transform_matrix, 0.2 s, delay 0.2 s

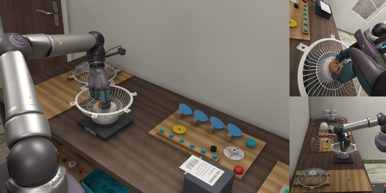R 489 212 106, 0 0 -100, -60 -80 0, 39, tips 14 20 124, 24 73 125, 6 74 126, -10 42 56, -22 41 51. Base. Camera -205 -542 751, 67 53 -52, 64 -77 3
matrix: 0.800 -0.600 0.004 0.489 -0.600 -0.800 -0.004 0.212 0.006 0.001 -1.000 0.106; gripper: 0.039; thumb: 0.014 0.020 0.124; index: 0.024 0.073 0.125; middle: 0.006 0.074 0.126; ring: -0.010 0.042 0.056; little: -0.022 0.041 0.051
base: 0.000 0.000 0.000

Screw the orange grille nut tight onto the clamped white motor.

matrix: 0.773 -0.634 -0.001 0.490 -0.634 -0.773 -0.006 0.212 0.003 0.005 -1.000 0.105; gripper: 0.025; thumb: 0.016 0.024 0.123; index: 0.023 0.071 0.125; middle: 0.006 0.071 0.125; little: -0.021 0.041 0.052
